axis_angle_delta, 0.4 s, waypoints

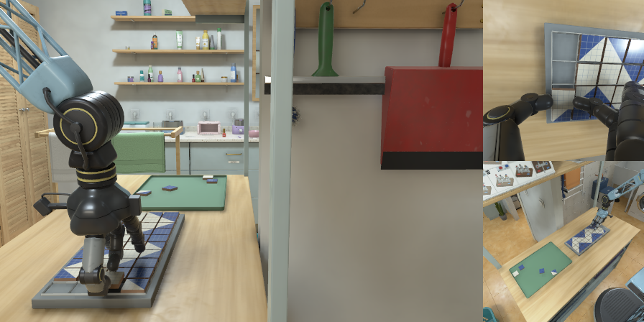R 746 -210 41, -1 14 -99, -12 98 14, 32, tips 0 -29 158, 30 113 167, 0 26 160, -30 106 171. Camera 1041 -839 364, -10 98 -18, 99 10 0

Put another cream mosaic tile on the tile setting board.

position: -0.2 0.2 -0.6; rotation: -0.60 0.77 -0.24 0.4; gripper: 1.7; thumb: 0.0 0.2 0.0; index: 0.0 0.1 0.0; middle: 0.0 -0.3 -0.2; ring: 0.0 0.1 0.0
